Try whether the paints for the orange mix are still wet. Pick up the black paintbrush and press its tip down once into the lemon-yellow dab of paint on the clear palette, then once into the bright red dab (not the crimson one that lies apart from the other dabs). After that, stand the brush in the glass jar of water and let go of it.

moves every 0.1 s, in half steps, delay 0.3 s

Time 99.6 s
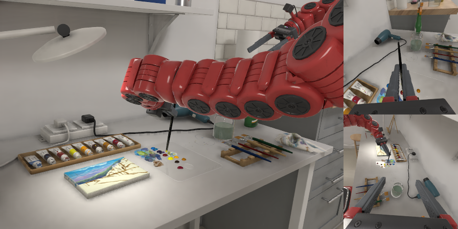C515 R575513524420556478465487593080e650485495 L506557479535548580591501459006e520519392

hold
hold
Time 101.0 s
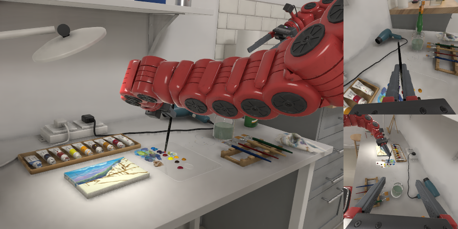C515 R575513524420556478465487593080e650485495 L505557479534548581592502460006e520519392

L572428608482470481500e573466590
L578430612484470482500e566460586
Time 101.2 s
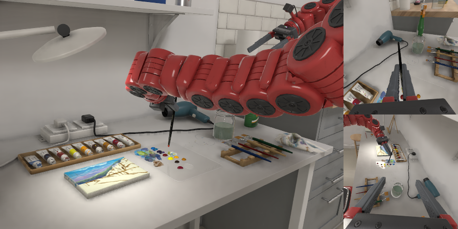C515 R575512524420556478465487593080e650485495 L508553483533549581593498463006e524517396

L576432611483470484500e556454582
L580446610487474486500e550456572
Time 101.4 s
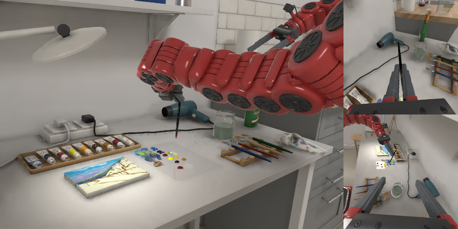C515 R575513524420556478465487593080e650485495 L512547491529552581595493470006e530515403

L585460607490478489500
L590478602494484492500
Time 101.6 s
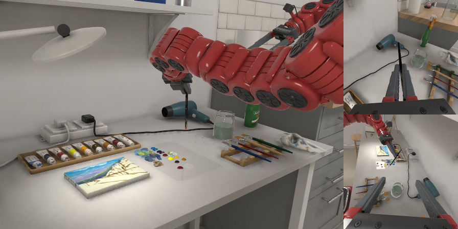C515 R575513524420556478465487593080e650485495 L518542499526554580597486478006e535512409

L591490598496488493500
L592500595497490495500
